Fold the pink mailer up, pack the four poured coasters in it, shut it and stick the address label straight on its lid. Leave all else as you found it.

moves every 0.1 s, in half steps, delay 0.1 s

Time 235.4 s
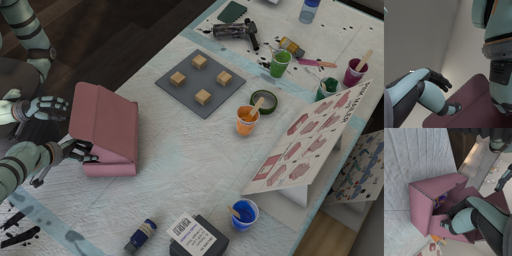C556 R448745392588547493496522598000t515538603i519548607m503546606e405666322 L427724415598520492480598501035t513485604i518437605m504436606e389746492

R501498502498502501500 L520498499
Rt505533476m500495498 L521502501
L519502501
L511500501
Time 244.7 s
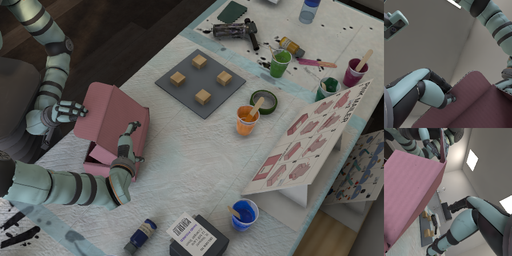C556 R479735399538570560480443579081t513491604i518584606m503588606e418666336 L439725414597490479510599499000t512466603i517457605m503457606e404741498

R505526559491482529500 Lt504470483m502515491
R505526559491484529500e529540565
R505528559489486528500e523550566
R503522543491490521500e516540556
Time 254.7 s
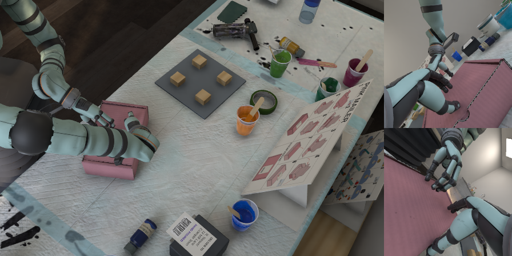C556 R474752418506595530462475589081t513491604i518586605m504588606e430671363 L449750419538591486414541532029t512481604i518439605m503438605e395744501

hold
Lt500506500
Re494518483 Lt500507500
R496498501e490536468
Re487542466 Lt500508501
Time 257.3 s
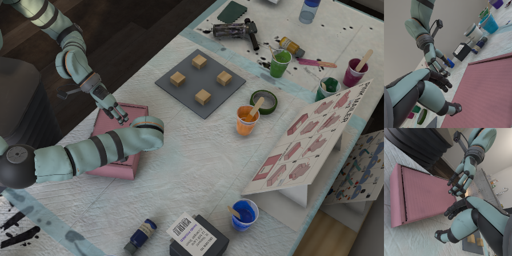C556 R482739400516599500458506590033t513517605i518562606m504563605e424680348 L462740423529595489428530562036t513486605i518437605m503436605e411737507

R516488457465494486500t500503499i500496499m500499500 L573434520502526506500
R516488457467494486500t501513497i500490498m500495499 L567424526499524504500
R516490457467494484500t500503500i500497500m500499500 L561426530499524504500
R515494455467494484500t501510498i500494499m500496499 L545458532504524507500
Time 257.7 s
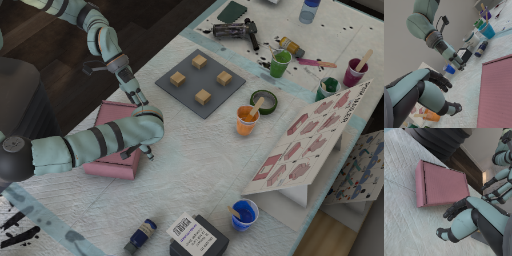C556 R486737390527593477456533584021t513524603i518556604m504560605e425672348 L478726428523596486440526576036t512486605i518437605m503436605e428722514

R517494454467494484500t499494501i500505501m500500501 L522506536511526512500
R517496452469494483500 L509540541516528512500
R517500452469492483500 L504552548514530513500
R517500452468492481500 L507554560512532513500
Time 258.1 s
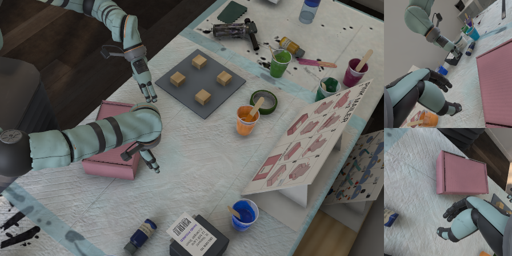C556 R491737378540581457458558570025t513521604i518558605m504559605e425667348 L483729437513599490456514589036t512486605i518437605m503436605e433713521

R516502450470492481500 L512554571508532514500
R516506450471490483500 L511540557503522512500
R518508450469490483500 L503516526502510506500
R517508446470490481500
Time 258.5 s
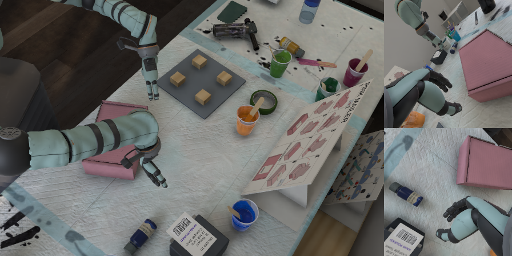C556 R496738367554563444463577552027t512519604i518559605m504559606e424665348 L485740449502600493473507596036t512486605i518437605m503436605e431711528

R516510444470488481500
R518512444471488483500
R520514443471488483500
R514510459478490487500
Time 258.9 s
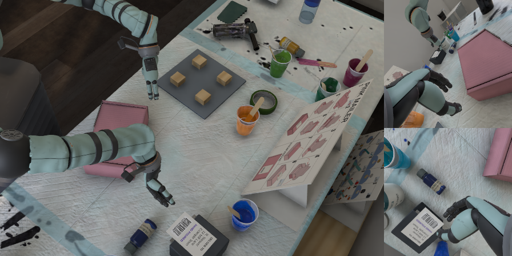C556 R501740354566541438471591530028t512519604i518559605m504559606e424666347 L484740449502600494473507596036t512486605i518437605m503436605e431711528

hold
R497498497498500499500
hold
hold
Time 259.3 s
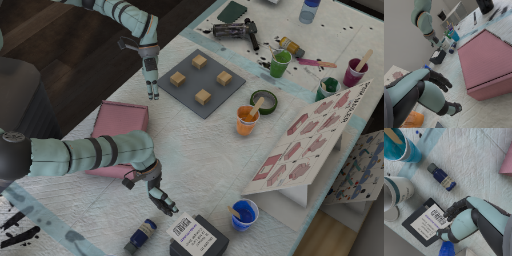C556 R503741351570534437475594523028t512519604i518559605m504559606e424667347 L484740449501600494473507596036t512486605i518437605m503436605e431711528

hold
hold
R498498499
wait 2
R496500501
R498516499
R497530497
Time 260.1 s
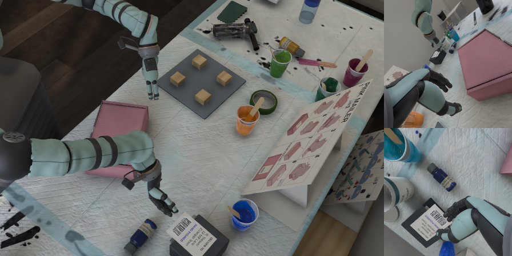C556 R503742350570534437475594523028t512519604i518559605m504559606e424667347 L484740449502600494473507596036t512486605i518437605m503436605e431711528

R499536496
R499536496
R501532496
R502526493
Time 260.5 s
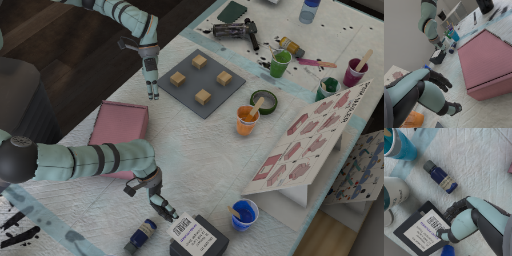C556 R504751350570534437474594523028t512519604i518559605m504559606e425674348 L484740449501600494473507596036t512486605i518437605m503436605e431711528

R506514492
R510504489
R511496487
R509496487
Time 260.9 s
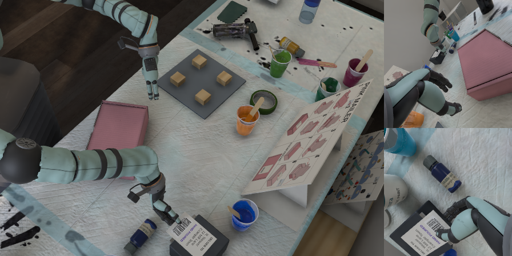C556 R506754347570534437474594523028t512519604i518559605m504559606e425678350 L484740449502600494473507596036t512486605i518437605m503436605e431711528

hold
hold
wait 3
Rt501505500i500495500m500494500
hold
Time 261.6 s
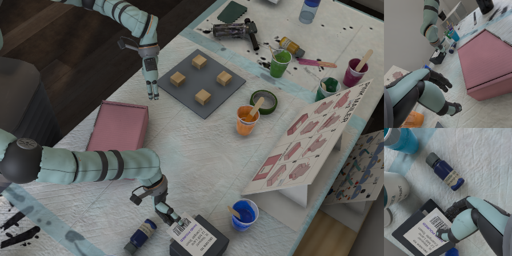C556 R507754346570534437475594523028t512519604i518559605m504559606e425679351 L484740449501600494473507596036t512486605i518437605m503436605e431711528

Ri500495500m500494499
Rt500504500i500495500m500494499
Rt500503500i500495500m500494500
Rt500503500i500495500
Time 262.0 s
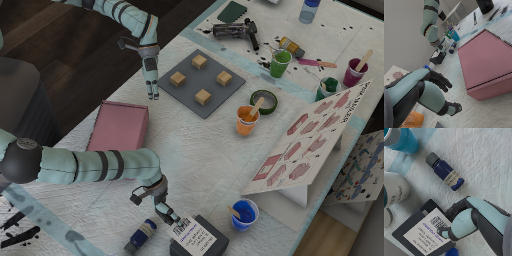C556 R507754346570534437475594523016t513524604i518554605m504553605e425679351 L484740449501600494473507596036t512486605i518437605m503436605e431711528

Rt500504500i500494500m500495500
Rt500504500i500494500m500495500
Rt500504500i500494500m500495500
Rt500504500i500494500m500495500
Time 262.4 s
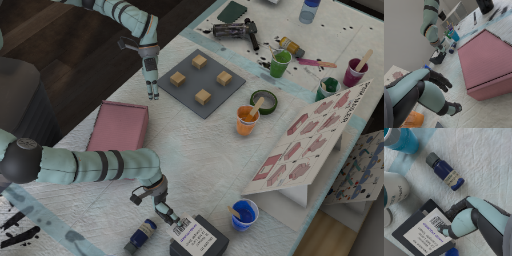C556 R507754346570534437475594523006t513528604i518548606m504546605e425679351 L484740449501600494473507596036t512486605i518437605m503436605e431711528

Rt500504500
Rt500504500
Rt500504499i500496499m500498499
Rt501514494i499490496m500495497
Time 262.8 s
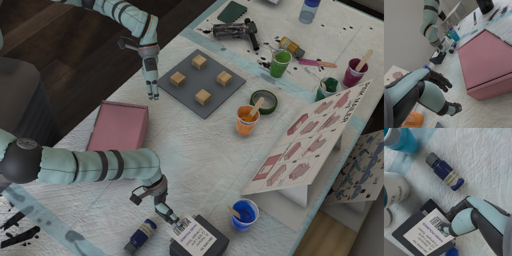C556 R507754346570534437475594523000t513531605i518543606m504542606e425679351 L484740449501600494473507596036t512486605i518437605m503436605e431711528

Rt503523489i498484492m501492495
Rt503525487i498484491m501491494
Rt503525488i498484492m500492496
R496492501m499492496
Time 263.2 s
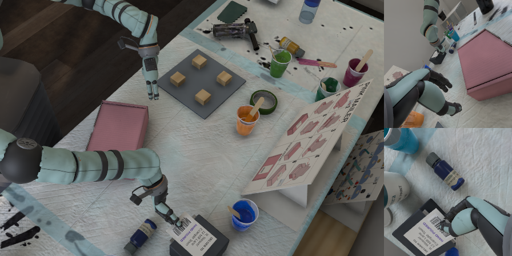C556 R507754346570534437475594523000t513533604i518540605m505541604e425679351 L484740449501600494473507596036t512486605i518437605m503436605e431711528

R494482502
R491470506
R486462510
R484454510
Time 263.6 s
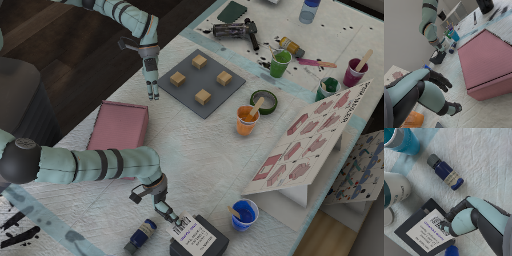C556 R507751347570534437474594523000t513533604i518540605m505541605e425676349 L485740449501600494473506596036t512486605i518437605m503436605e431711528

R483450515
R482446517
R479444516
R479438516
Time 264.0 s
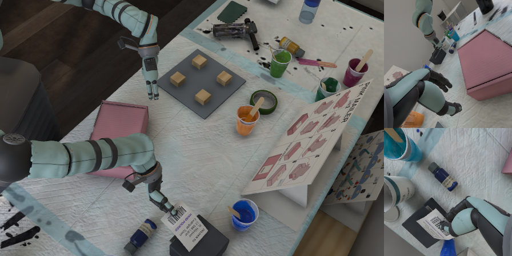C556 R503741350570534437475594523000t513533604i518540605m505541605e424667346 L484740449501600494473507596036t512486605i518437605m503436605e431711528

R481428515
R485418512
R490408509
R493424506
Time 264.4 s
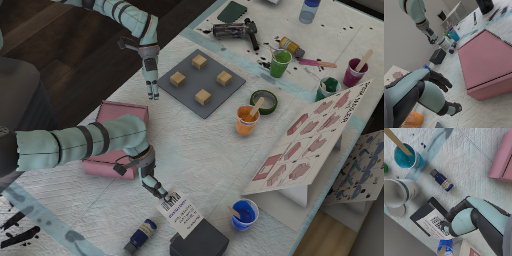C556 R499726353570534437475594523000t513533604i518540605m505541605e421656343 L484740449501600494473507596036t512486605i518437605m503436605e431711528

R496462501
hold
hold
hold
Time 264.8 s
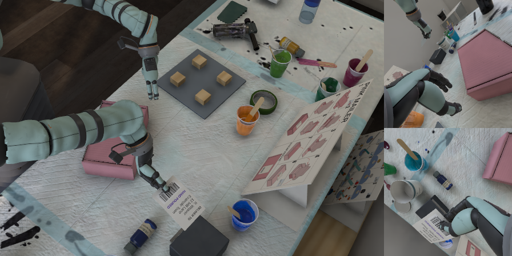C556 R499716354570534437474594523000t513533604i518540605m505541605e419650342 L484740449501600494473507596036t512486605i518437605m503436605e431711528

B497502495
Rt504525488m499491495 B488509481
B478517463
B470523451
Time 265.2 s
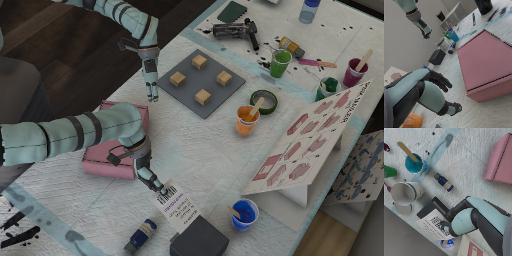C556 R496718351568535435475594524000t513533604i518540605m505541605e415650342 L484741447501600494476506597036t512486605i518437605m503436605e431711528

B468525447
B471523452
B479516466
B490507484
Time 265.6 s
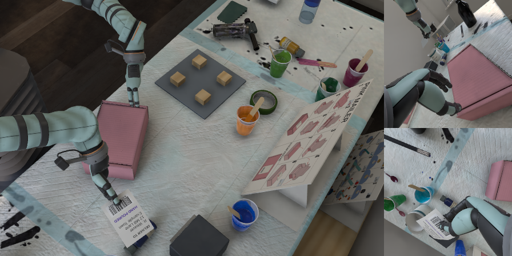C556 R468715345558534426480594527000t513533604i518540605m506541605e389650346 L470739441501600493491507599036t512486605i518437605m503436605e433711527

hold
L503500489500500500500
L497496497
hold
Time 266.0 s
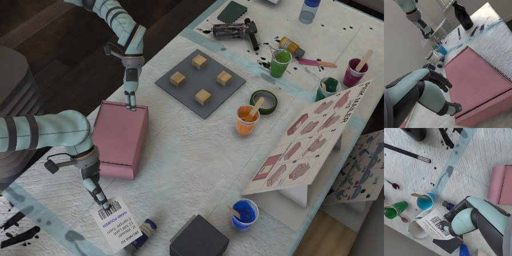C556 R465717342555535424479594528000t513533604i518540605m506541605e385651348 L470740439500600493494507600036t512486605i518437605m503436605e433711526

hold
hold
R500498500
hold
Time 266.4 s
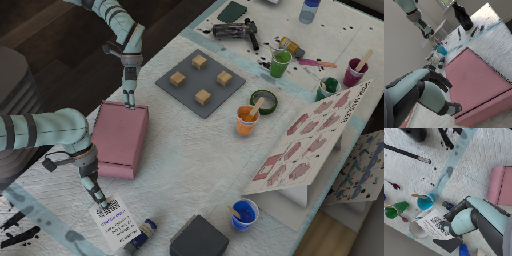C556 R464716343556534424480594527000t513533604i518540605m506541605e384650348 L469740440501600493493507600036t512486605i518437605m503436605e433711527

hold
R490504540503488503500
R483510579503474505500
R482514591504470507500
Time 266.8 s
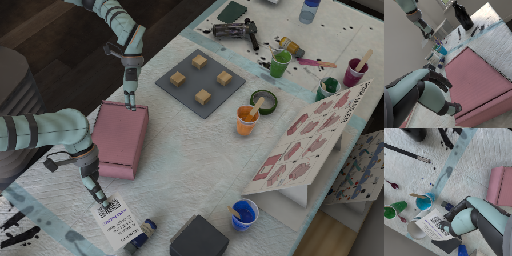C556 R464717346558536427477593528000t513533604i518540605m506541605e384650348 L470740439500600493493507600036t512486605i518437605m503436605e433711527

R484516591504470507500
R486516590504470507500
R486516588506472509500
R484516589506472509500
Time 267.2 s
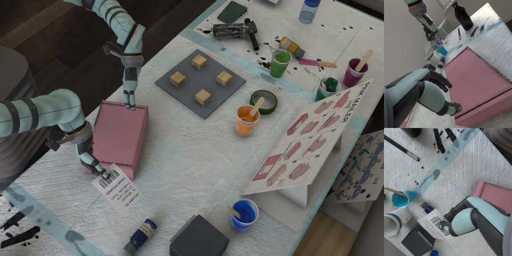C556 R461721367571540443467591523000t513533604i518540605m506541605e387650350 L470740439500600493493507600036t512486605i518437605m503436605e433711527

R484516589506470507500
R486514588506470507500t505525487
R486514588504470507500
R486516588504470507500e523508531
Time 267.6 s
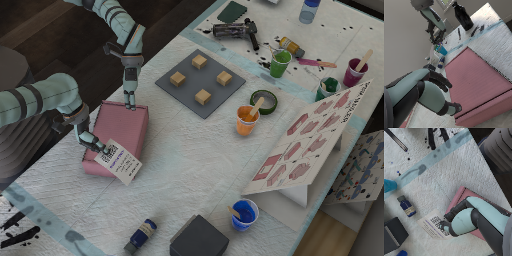C556 R458725387579547461457588518000t514533604i518540605m506541605e391652355 L470740439500600493493507600036t512486605i518437605m503436605e433711527

R486516588506470507500e523510533
R486516588506470507500e524514535
R486514582506472507500
R490506550503482505500
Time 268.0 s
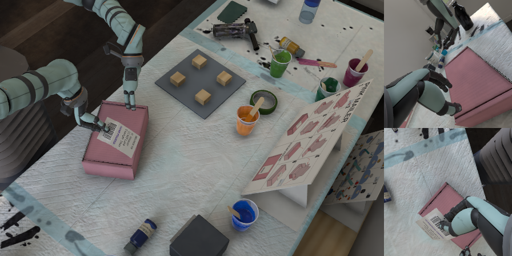C556 R455730408583552481449585510000t514533604i518541605m506541605e396654363 L470740439500600493493507600036t512486605i518437605m503436605e433711527

hold
R496498499
hold
hold
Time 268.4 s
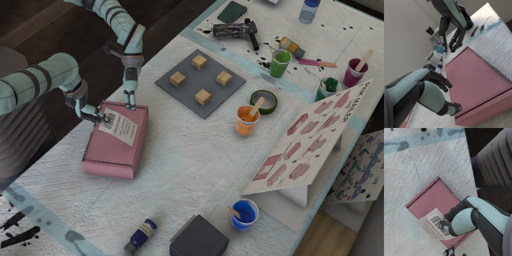C556 R454731414583555488446584507000t514533604i518541605m506541605e397655365 L470740439500600493493507600036t512486605i518437605m503436605e433711527

hold
R493514498500498500500
R491528496500496500500
R493528498500496500500
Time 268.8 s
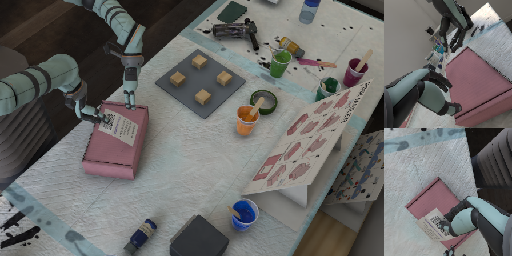C556 R454733414583555489446584507000t514533604i518541605m506541605e397656365 L470740439500600493493507600036t512486605i518437605m503436605e433711527

R496522499
R496514499
R496510499
R494510500
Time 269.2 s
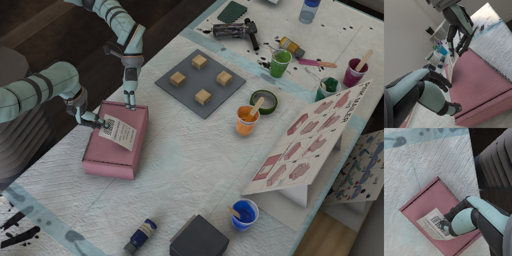C556 R453738414583555490445584506000t514533604i518541605m506541605e398659365 L470740439500600493493507600036t512486605i518437605m503436605e433711527

R490512501
R488514501
R488516501 L498498492
R490516501 L497504455
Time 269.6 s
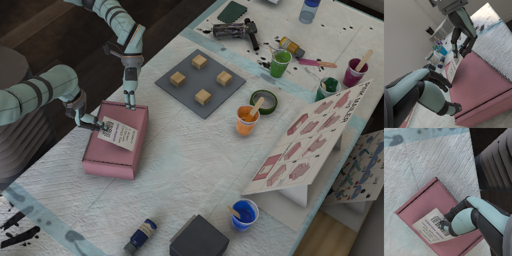C556 R452742414583555490446584506000t514533604i518541605m506541605e398661365 L470740439500600493493507600036t512486605i518437605m503436605e433711527

R492514500i498485492m499490494 L495510417502502499500
R491510498 L494512398504504499500
R493506498 L493514401
R496502499m500494497 L491522424501502498500
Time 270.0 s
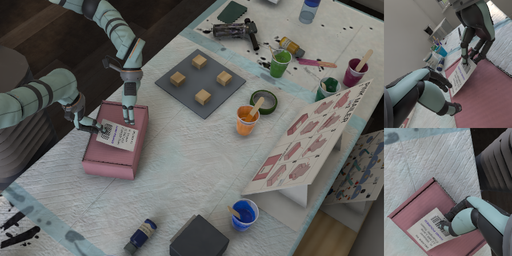C556 R450745414583555490446584506000t514534604i518541605m504540605e398664365 L470742425500600494495506600036t512486605i518437605m503436605e436711513

Rm501496498 L489528449499502498500
L490528476
L494524493
Rt503524488m500493496 L496518499
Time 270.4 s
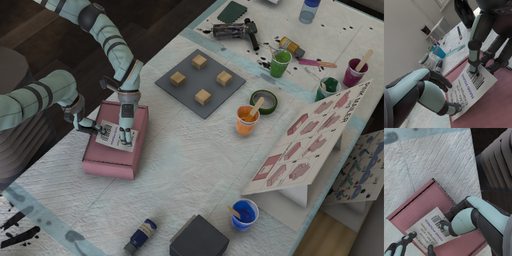C556 R450746414583555490446584506000t515534604i518541605m504541605e398664365 L468749412500600495496505600036t512486605i518437605m503436605e435713502

L498514501
L499514502t500499499
Rm502496498
hold
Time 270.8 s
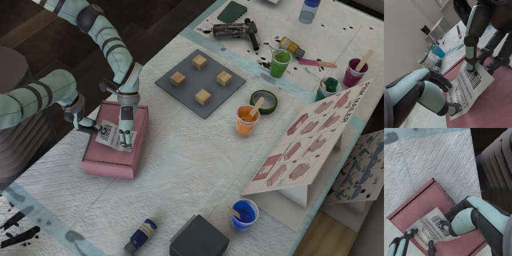C556 R450746414583555490446584506000t514534604i518541605m502541605e398664365 L468750412500600495496505600036t513485605i518437605m503436605e435713501

L498512501
Rt503523488m501493496
Lt499499501
Rt502518492i498487494m500494497
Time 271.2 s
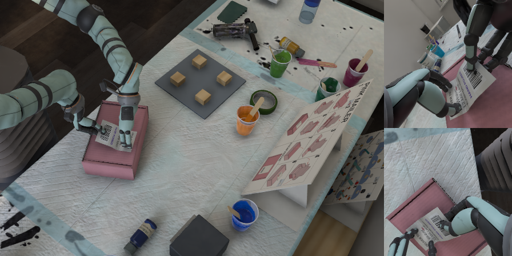C556 R450746414583555490446584506000t514534604i518542605m503541605e398664365 L468751412500600496496504600036t513485604i518437605m503436605e435713501

Rt501506498i499496498m501498499
Rt500499500i500501500m501500500
Ri500502500m501501500 Lt499500501
Rt500499500i500502500m500502500
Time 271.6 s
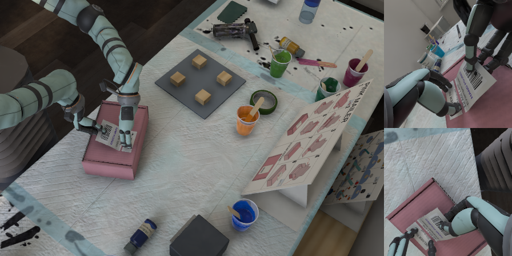C556 R450746414583555490446584506000t514533604i518542605m503542606e398664365 L468751412500600496496504600035t513485604i518437605m503436605e435713501

Rt501498500i500503500m500503500
Rt500494500i500508500m500508500
Rt500491500i500513500m500513499
Rt499493500i500513499m500509499
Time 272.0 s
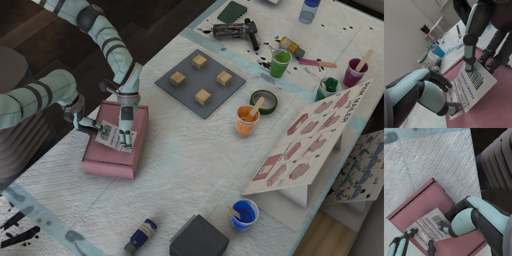C556 R450746414583555490446584506003t514530604i518546605m503546606e398664365 L468751412500600496496504600035t513485605i518437605m503436605e435713501

Rt499497501i500510499
Ri500506499 Lt498500501
Rt499500500i500501500m500499500
Ri500496501
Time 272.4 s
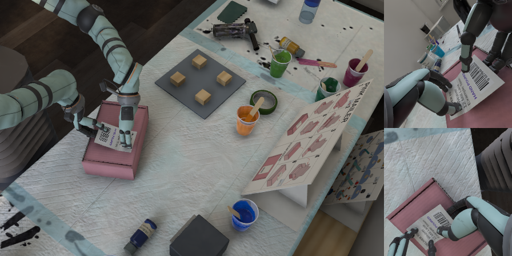C556 R450746414583555490446584506021t513524605i518559604m503556605e398664365 L468751412500600496496504600035t513485605i518437605m503436605e435713501

hold
Lt499501500
Ri500498500
R498498501m500499499 Lt499501499
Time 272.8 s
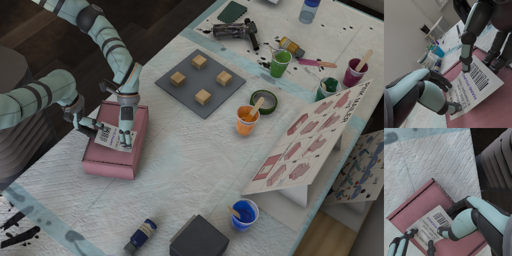C556 R450746414583555490446584506018t513524604i518556605m503555606e398664365 L468750412500600496496504600035t513485605i518437605m503436605e435713501

R490498501
R482496503
R480496503m500501500
R480496503
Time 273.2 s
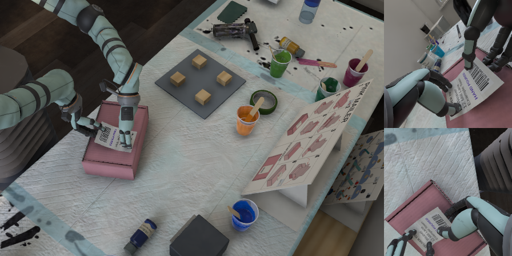C556 R448746414583555490446584506017t513524604i518555605m503554605e398664365 L468751412500600496496504600036t513485604i518437605m503436605e435713501

R482496503
R479496497
R468486473 Lt498500501
R463472446
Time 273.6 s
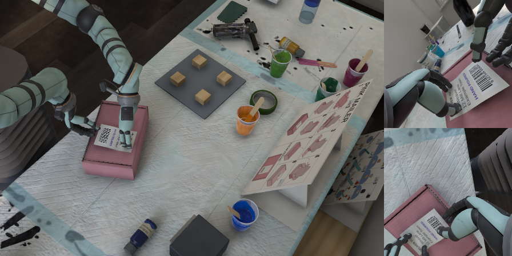C556 R443745415583555490446584506018t513524604i518555605m503555605e398663364 L468751412500600495496505600036t513485604i518437605m503436605e435713501

R473468420e455462439
R486468405
R497470400
R502474404
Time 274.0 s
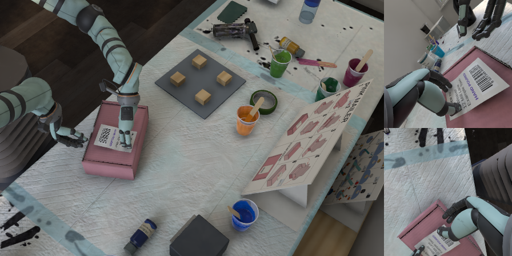C556 R437739399583555490446584506018t513524604i518555605m503555605e388656350 L468751412500600495496505600036t512485605i518437605m503436605e435713501

R501484442
R501494481
Lt499499500
hold
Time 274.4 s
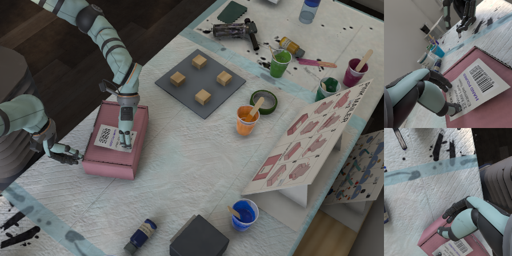C556 R438736385583555491446584506018t513524604i518555605m503555605e379653342 L468751412500600496496504600036t512486605i518437605m503436605e435713501

hold
hold
hold
R502498501
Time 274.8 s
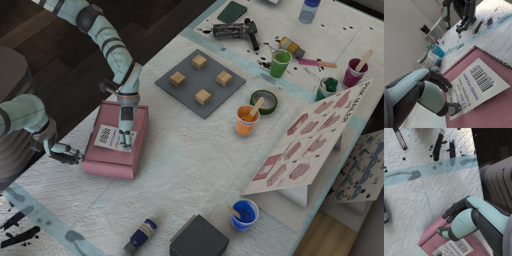C556 R438736386583555490446584506018t513524604i518555605m503555605e379653342 L468751412500600496496504600036t513485604i518437605m503436605e435713501

hold
hold
hold
L495494503
